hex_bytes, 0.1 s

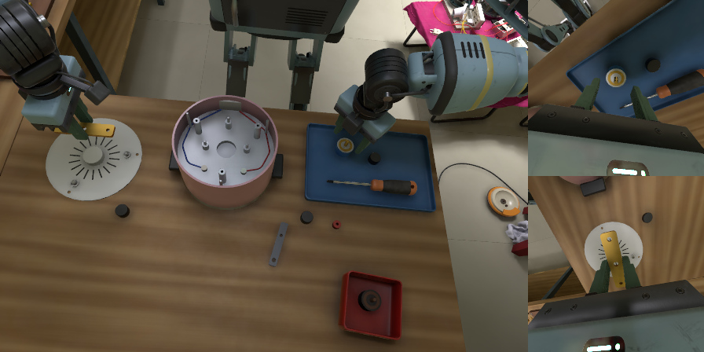R -290 552 327, 0 100 0, -5 0 -100, 23. L 240 661 385, 0 100 0, 67 0 -74, 56. Base. Camera 730, 6 92 40, 100 -7 0

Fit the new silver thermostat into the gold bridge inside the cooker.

800800800800800800D7380A7FA8808008008007E3800800800
